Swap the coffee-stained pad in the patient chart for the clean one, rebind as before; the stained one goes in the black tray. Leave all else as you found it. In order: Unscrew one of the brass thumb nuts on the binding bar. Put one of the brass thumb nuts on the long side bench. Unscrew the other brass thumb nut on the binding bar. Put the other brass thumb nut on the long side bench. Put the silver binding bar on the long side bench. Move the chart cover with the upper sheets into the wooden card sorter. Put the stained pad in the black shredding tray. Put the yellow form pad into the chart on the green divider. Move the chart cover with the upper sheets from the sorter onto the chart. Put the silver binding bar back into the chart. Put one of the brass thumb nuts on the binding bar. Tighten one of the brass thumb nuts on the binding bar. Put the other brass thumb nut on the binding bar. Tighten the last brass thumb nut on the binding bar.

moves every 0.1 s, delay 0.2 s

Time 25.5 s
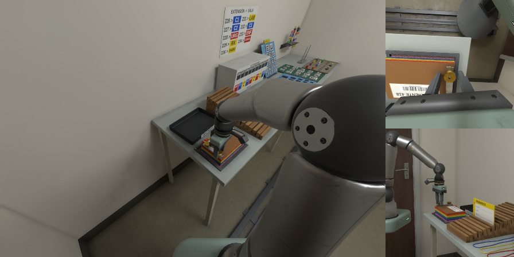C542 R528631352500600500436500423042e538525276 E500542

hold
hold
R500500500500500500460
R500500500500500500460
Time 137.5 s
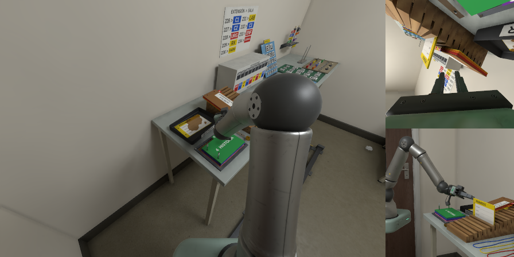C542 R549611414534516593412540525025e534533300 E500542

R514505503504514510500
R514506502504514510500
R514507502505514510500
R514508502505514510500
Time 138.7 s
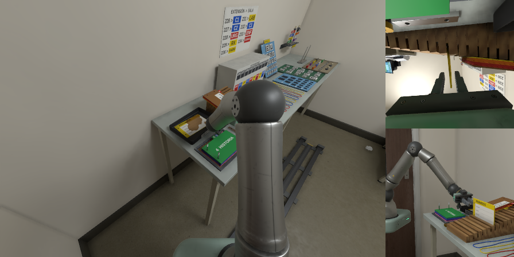C542 R564618416569521569430500571025e531541313 E500542

R501500500
R505501504
R509503509
R513505513
R515505515
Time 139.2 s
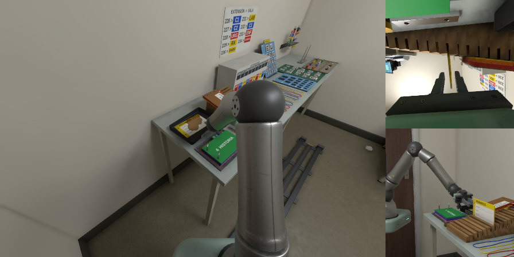C542 R565618417569521569430499571025e532542313 E500542

R513504513
R509503509
R505501504
hold
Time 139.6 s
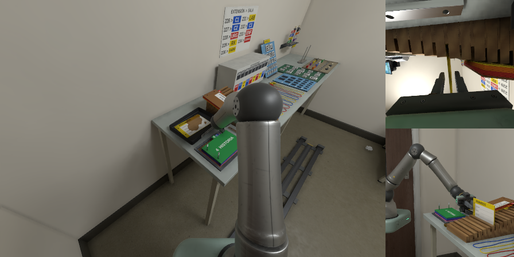C542 R571621422569521569430500571025e534545317 E500542

hold
R499500500500501500476
hold
hold
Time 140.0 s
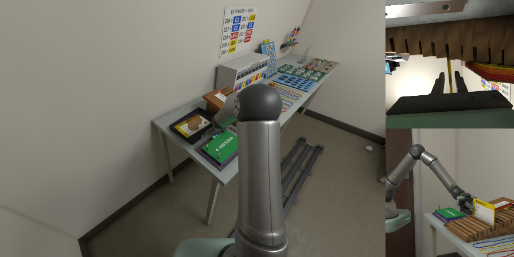C542 R572621423569521569430499571025e534546318 E500542

hold
hold
hold
R500494500
R500487500
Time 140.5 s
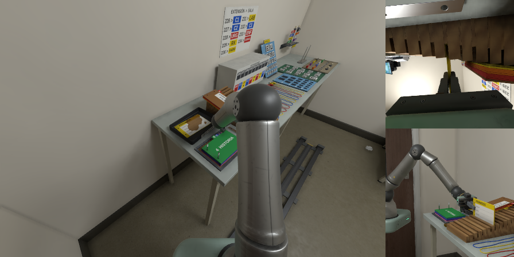C542 R572621424570521568430499572005e534546318 E500542

R500480500
R500478499500500499500
R499484497498500496500
R498492494495500493500
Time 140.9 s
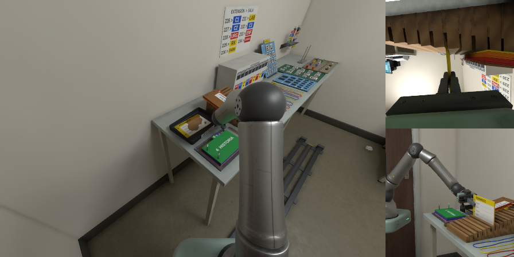C542 R572615423570521568430500572005e534544316 E500542

R495497491492500489500
R493499487490500487500
R491500484488500486500
R490498482488500486500
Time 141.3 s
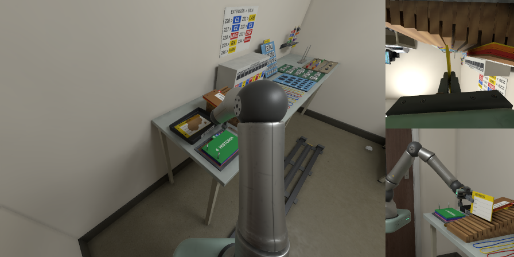C542 R570611420572518566431516571005e533541313 E500542

R488498481488500487500
R487499479487501487500
R485498478487501487500
R484498477487501487500
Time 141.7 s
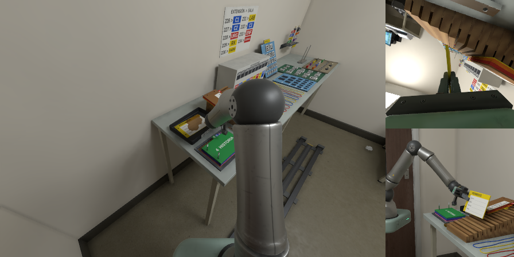C542 R565611412576516563437543565005e529540310 E500542

R482498475487501487500
R480499474487502488500
R479498472487502488500
R478499471486502488500
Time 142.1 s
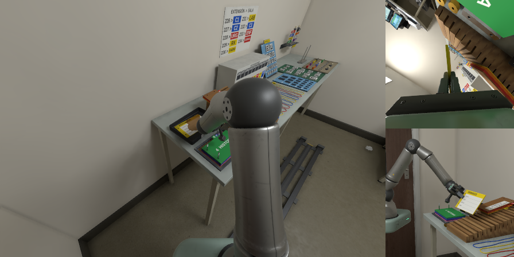C542 R559610403579513560447564556005e525537306 E500542

R477500470486502488500
R475501469486502488500
R474502468486502489500
R473505468486502489500
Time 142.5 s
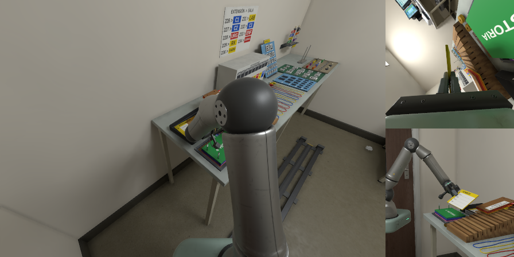C542 R549610390583511555462583541005e520535301 E500542

R472508468486502488500
R472511468486501488500
R472517470487500488500
R474524472488500488500
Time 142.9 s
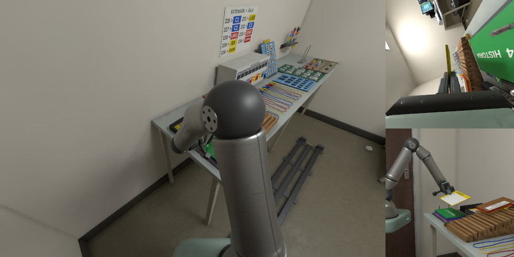C542 R535613373586507550481596519005e515535299 E500542

R479529481490499489500
R487528490493499492500
R494518496497499496500
hold
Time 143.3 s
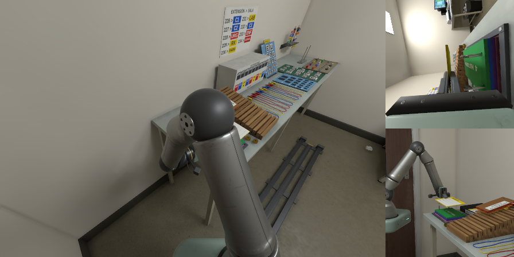C542 R525622363587501550496600503005e505541304 E500542

R500500500
hold
hold
hold
R500503500500500499500
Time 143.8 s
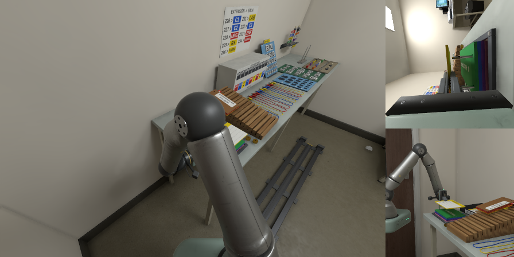C542 R524626362586500551500600500005e502544306 E500542

R500506500
R499506500500499499500
R500504500
R500502500500500500500
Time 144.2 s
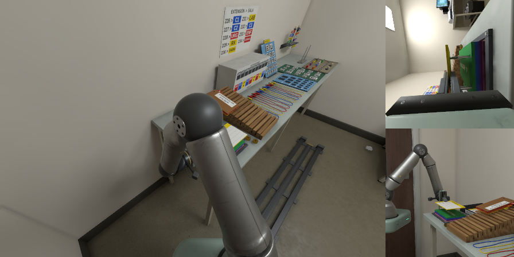C542 R524628362586500551501600500005e501545307 E500542

hold
hold
R500504500499500501500
R500509500498500502500
R500511500497500503500
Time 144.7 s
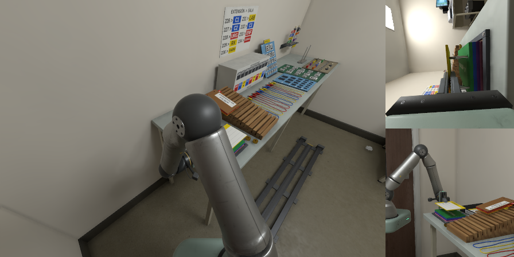C542 R524629362586500551500600500005e500546308 E500542

R500510500497500503500
R500506500
hold
hold
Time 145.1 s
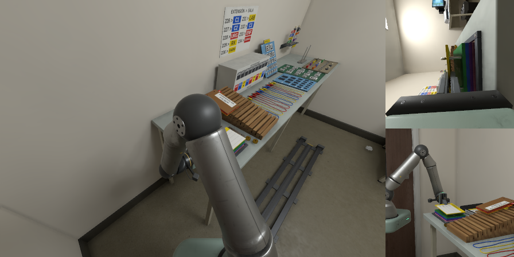C542 R524633362586505551497600496005e501547309 E500542

hold
R500502500499500501500
R500503500499500501510
R501500500500500501509
R500497500500500500500
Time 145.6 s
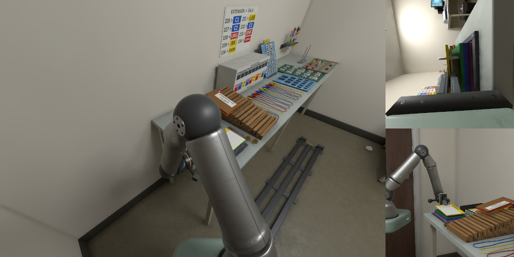C542 R524634362586506551496600495005e501547309 E500542

R497497498
R492499496
R490501494
R490502494
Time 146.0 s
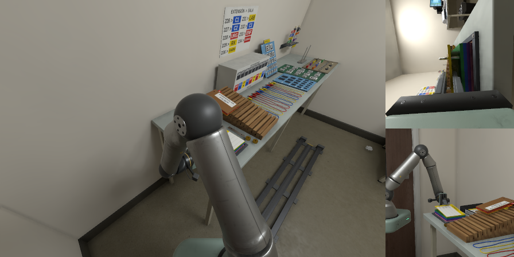C542 R523634362586508551495600494014e501546309 E500542

R489503493
R488502492
R487501492
R487500492
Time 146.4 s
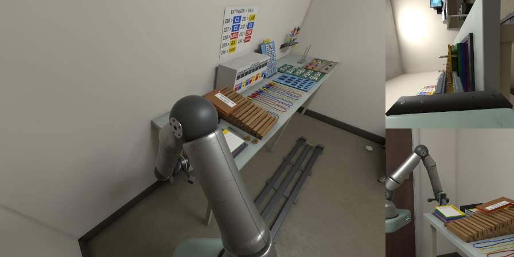C542 R519635359586508551495600494014e498547308 E500542

R491499495
R496499498
hold
R499500500
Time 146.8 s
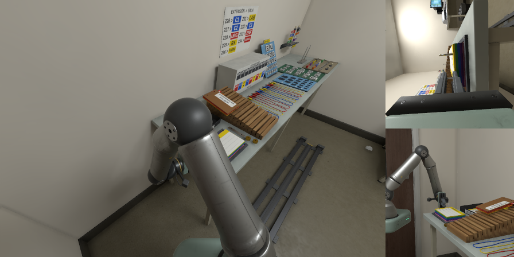C542 R513635356586507551495600494014e496548307 E500542

hold
hold
R499494502501499501500
R496487507502498501500
R495480519503497501500
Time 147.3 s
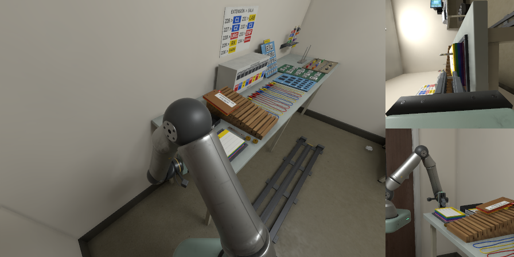C542 R513635356586507551495600494014e496548307 E500542

R495476532503496501524
R498477542504496501500
R500481548504496501500
R502485551503496501500
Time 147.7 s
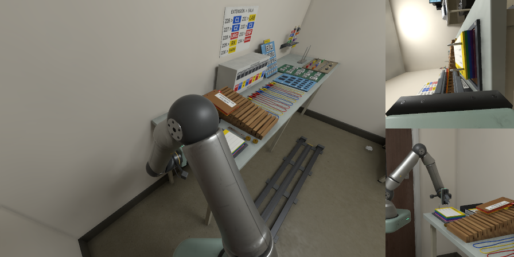C542 R511626364583507555493600498029e499544305 E500542

R504488552503495501500
R506492552503495501500
R507494552504496501500
R508497552504496501500
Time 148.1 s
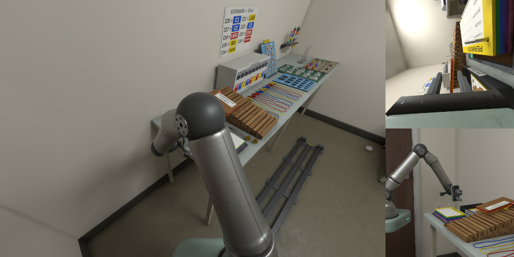C542 R512619387580505560491600503038e502546309 E500542

R511499552503496501500
R513501552503496501500
R515503551503495501500
R517505547503495501500
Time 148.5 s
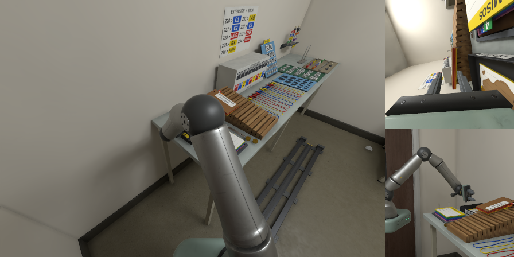C542 R516617410577503564489599508038e504552317 E500542

R518507541504496501500
R515508529503496501500
R510507517
R505503507
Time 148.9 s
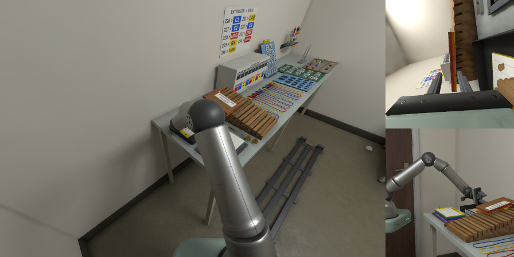C542 R524619430573500568488598513038e507560326 E500542

R501502502
hold
R500501500
hold
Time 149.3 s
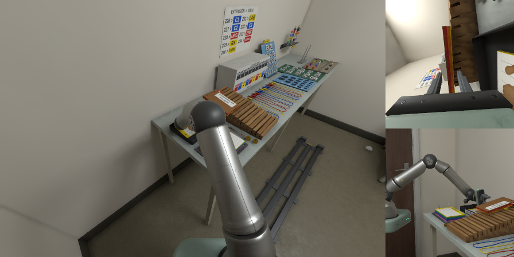C542 R526620435571500570487598513038e509562328 E500542

hold
R505500504501500500500
R510500509
R515501513
R516500516501499501500
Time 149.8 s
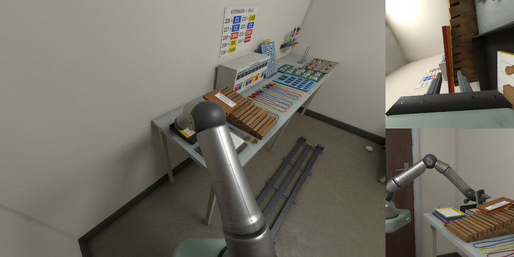C542 R527620436571500570487598514038e509563329 E500542

R517500516
R516500515
R509500510
R504500504
